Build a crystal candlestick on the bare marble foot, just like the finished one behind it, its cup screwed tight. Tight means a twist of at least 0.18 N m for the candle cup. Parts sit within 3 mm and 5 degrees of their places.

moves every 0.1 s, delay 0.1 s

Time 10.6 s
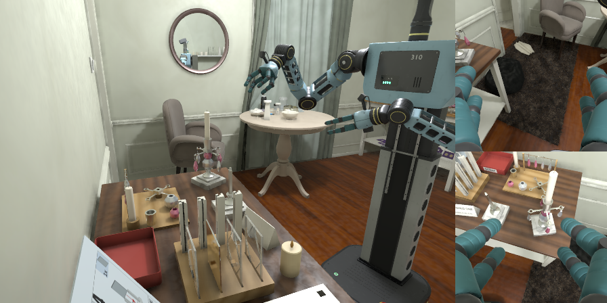C519 R519528540441564452437500577062t519461631i519539631m481539631r481461631e588548600 L600561510436537567573500569112t519566631i519434631m481434631r481566631e700567445

L501500500 B566509513
B567509514
B567509514
B566508514
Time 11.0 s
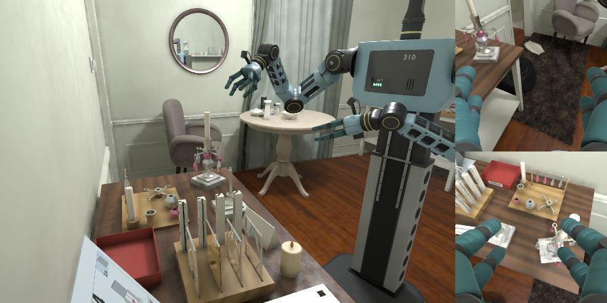C519 R500529514443564449434500575062t519461631i519539631m481539631r481461631e566548576 L581561488434537565570500572112t519566631i519434631m481434631r481566631e684567426

B564508513
B561508512
B559508512
B556507512
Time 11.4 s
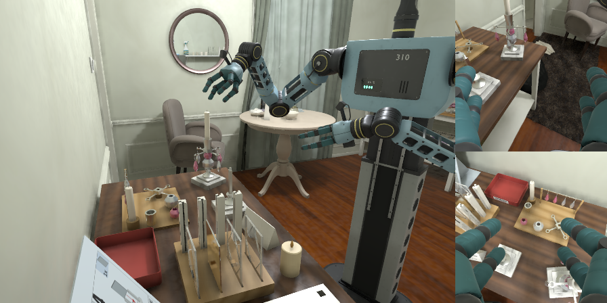C519 R484529492444564447431500573062t519461631i519539631m481539631r481461631e551548559 L566561468432537563567500574112t519566631i519434631m481434631r481566631e673567412

B552507511
B547506509
B543505508
B538504508
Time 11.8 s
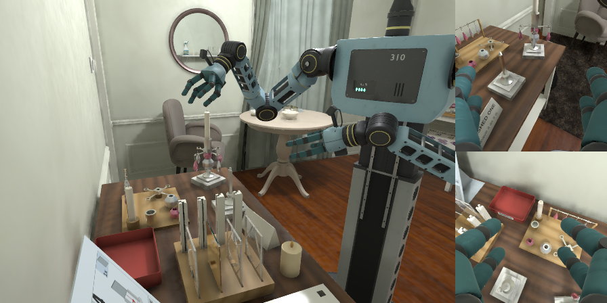C519 R470529470446564446429500570062t519461631i519539631m481539631r481461631e535548539 L553561448430537561565500576112t519566631i519434631m481434631r481566631e662567396

B532504507
B526503506
B520503504
B514502503
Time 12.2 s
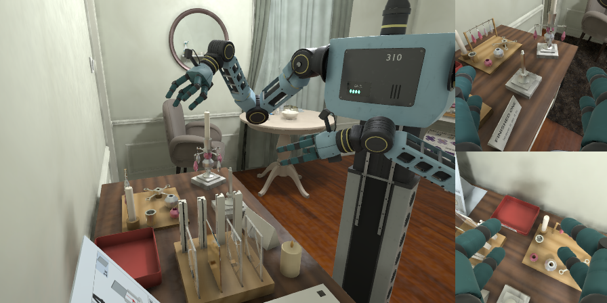C519 R461529455447564445428500569062t519461631i519539631m481539631r481461631e524548525 L544561435428537559563500577112t519566631i519434631m481434631r481566631e653567385

B508501501
hold
hold
hold
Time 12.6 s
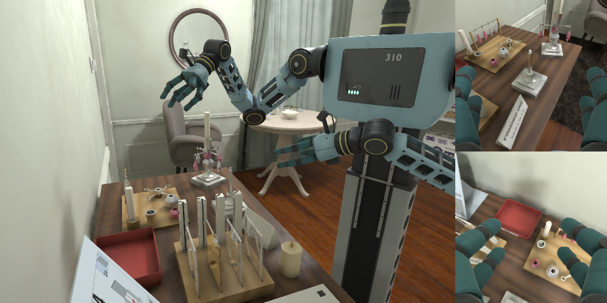C519 R459529452447564444427500569062t519461631i519539631m481539631r481461631e523548523 L543561433428537559563500577112t519566631i519434631m481434631r481566631e652567383

hold
hold
R495509500
R488520501501500500500
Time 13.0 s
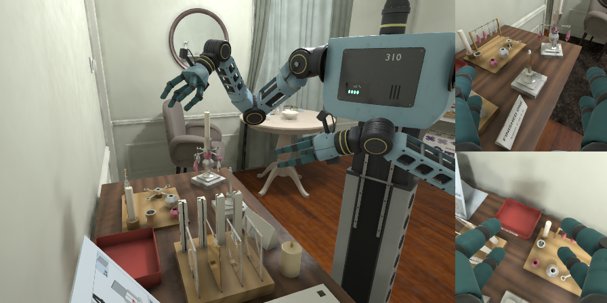C519 R459529452447564444427500569062t519461631i519539631m481539631r481461631e522548523 L543561433428537559563500577112t519566631i519434631m481434631r481566631e652567383

R481536504501500499500
R477549507
R479560512502501498500
R484566516
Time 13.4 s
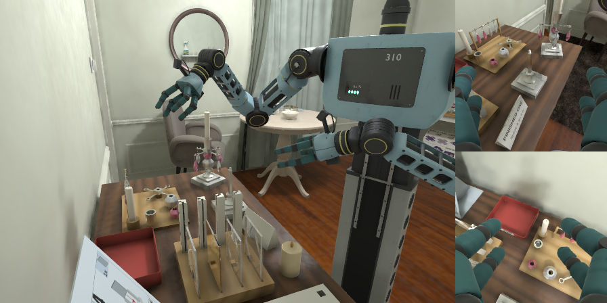C519 R454538453448565445427500568062t519461631i519539631m481539631r481461631e526551523 L543561433428537559563500578112t519566631i519434631m481434631r481566631e652567383

R491569521502501498500
R498571524502501499500e537514506
R502571526502501499500e536512507
R504571526502501499500e534509506
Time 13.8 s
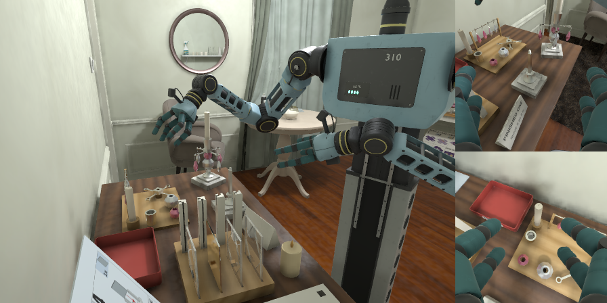C519 R449560458449567446427501569062t519461631i519539631m481539631r481461631e536557524 L543561433428537559563500577112t519566631i519434631m481434631r481566631e652567383

R505570526502501498500
R504570525502501498500
R502568521
R500563516502501499500
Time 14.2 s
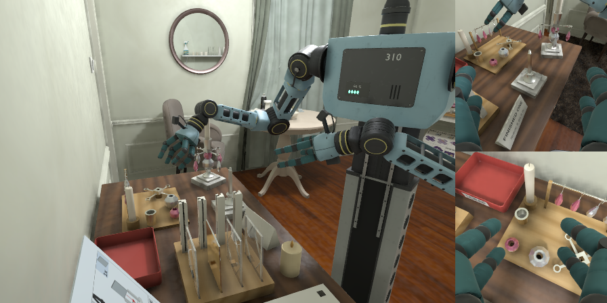C519 R450583467450569448428501569062t519461631i519539631m481539631r481461631e546559525 L543561433428537559563500577112t519566631i519434631m481434631r481566631e652567383

R498551508
R497538501
R497522498
hold
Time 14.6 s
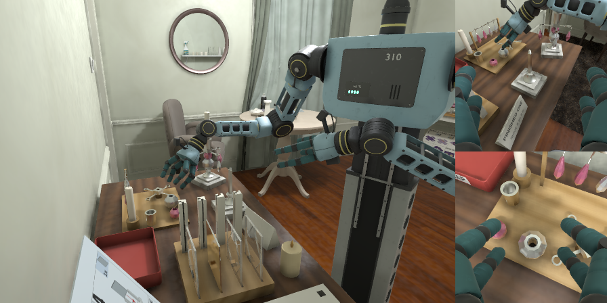C519 R449602471451570449428500570062t519461631i519539631m481539631r481461631e548561523 L543561433428537559563500578112t519566631i519434631m481434631r481566631e652567383

hold
hold
R502499500
hold
R500505499
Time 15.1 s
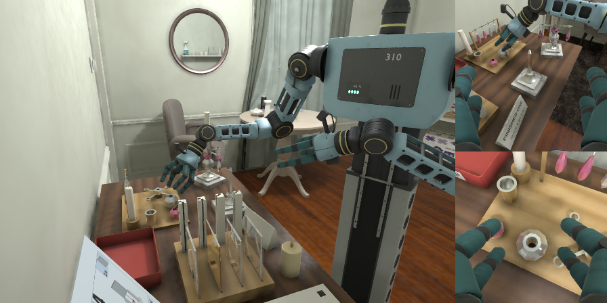C519 R448605470450571449429500570062t519461631i519539631m481539631r481461631e548562522 L543561433428537559563500578112t519566631i519434631m481434631r481566631e652567383

R497514496501501500500
R494521494
R493525493
R493523493
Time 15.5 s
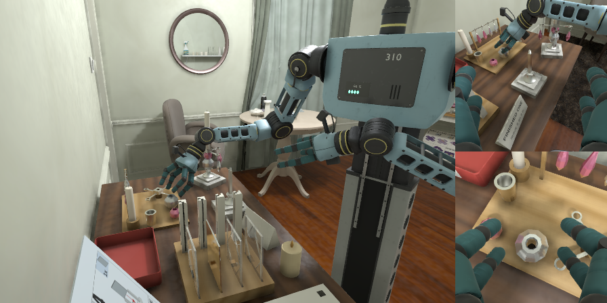C519 R447609469450571450429500570062t519461631i519539631m481539631r481461631e547562520 L543561433428537559563500578112t519566631i519434631m481434631r481566631e652567383

R495519494
R497512496
hold
R501502499
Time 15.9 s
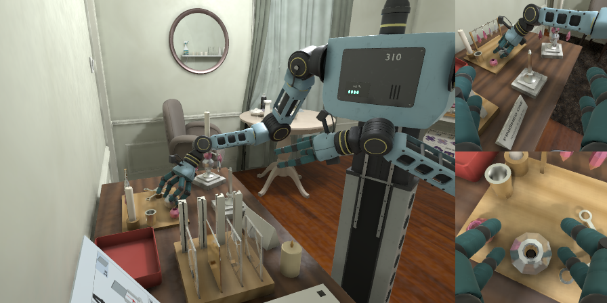C519 R445616467450571450429500570062t519461631i519539631m481539631r481461631e544563517 L543561433428537559563500578112t519566631i519434631m481434631r481566631e652567383

hold
hold
hold
Rt500505500i500495500m500495500r500505500
hold
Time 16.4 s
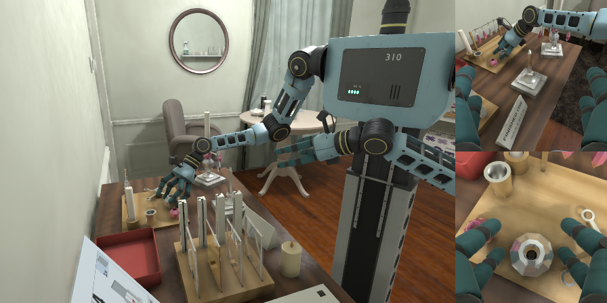C519 R445616467450571450429500571062t519461631i519539631m481539631r481461631e544564516 L543561433428537559563500578112t519566631i519434631m481434631r481566631e652567383

Rt500505500
Rt500505500i500495500m500495500r500505500
Rt500505500i500495500m500495500r500505500
Rt500503499i500495499m500495499r500505499
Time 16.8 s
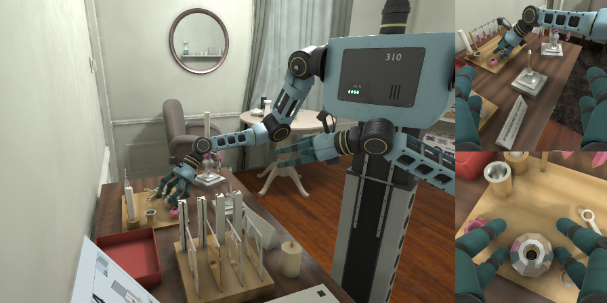C519 R445616467450571450429500571050t519468631i519533631m481533631r481467631e544564516 L543561433428537559563500578112t519566631i519434631m481434631r481566631e652567383

Rt500511498i500483496m500483496r500517496
Rt500504500i500493499m500493499r500507499
Rt500499500i500501500m500499500r500501500
Rt500495501
